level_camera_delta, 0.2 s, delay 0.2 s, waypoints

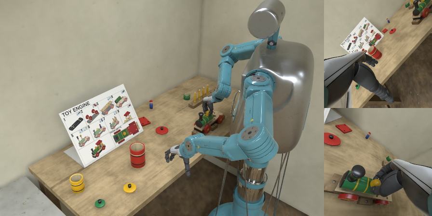R 258 986 1521, 1 100 0, -43 1 90, 17, tips 14 30 125, 22 63 126, 4 61 125. L 64 916 999, 0 100 0, 63 1 -78, 96, tips 15 12 123, 21 -106 124, 4 -106 125. Base. Camera 1092, 0 53 85, 100 1 0

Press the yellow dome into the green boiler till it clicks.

R501512500500500499485t502509498i499493498m500500501 L499500501500499500500 B500500500
